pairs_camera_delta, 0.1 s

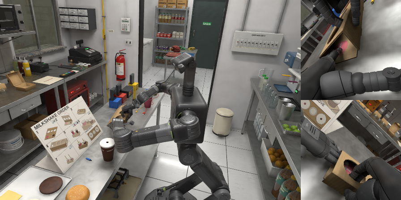R -184 141 1521, -14 89 43, -98 -18 6, 0, tips 15 37 121, 22 54 122, 6 50 121, -10 40 60, -21 39 55. L -245 258 1463, -9 85 53, 30 52 -80, 96, tips 115 7 57, 30 -148 91, 7 -161 92, -17 -149 92, -38 -123 84. Base. Camera 1709, 4 -91 -42

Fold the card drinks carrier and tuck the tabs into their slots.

R: position x=-5 y=-1 z=+0 rotation rx=-0.2 ry=-1.2 rz=+1.4 thumb thumb_x=+4 thumb_y=+29 thumb_z=-14 index index_x=-2 index_y=-16 index_z=-6 middle middle_x=-1 middle_y=-10 middle_z=-4 ring ring_x=+0 ring_y=+1 ring_z=-3 little little_x=+0 little_y=+1 little_z=-1 | L: position x=+1 y=+4 z=+1 rotation rx=-1.7 ry=+0.0 rz=-0.7 thumb thumb_x=+0 thumb_y=+1 thumb_z=+0 index index_x=-6 index_y=+10 index_z=+12 middle middle_x=-7 middle_y=-2 middle_z=-3 ring ring_x=-4 ring_y=-3 ring_z=-6 little little_x=+0 little_y=-1 little_z=+0 | base forward=+0 left=+0 turn_left=+0.0
